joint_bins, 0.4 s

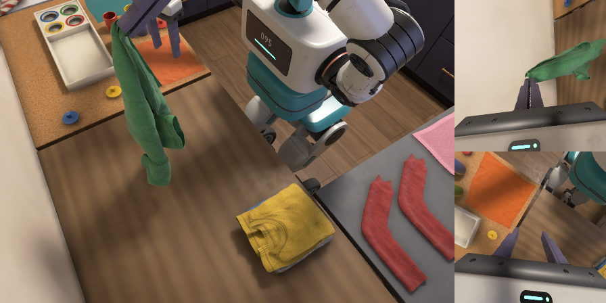R joints 128 40 -94 104 124 -103 44, 378 -166 212, 0 0 -100, -39 92 0, 62. L joints 149 21 -92 81 -89 89 -30, 513 87 496, 85 0 -53, -53 0 -85, 4. Torso joints 215. Base. Camera 602 531 808, -27 -44 -86, -85 53 -1

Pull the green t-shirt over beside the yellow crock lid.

128 128 128 128 128 128 128 123 128 128 128 128 128 128 128 0 128 128 128 128
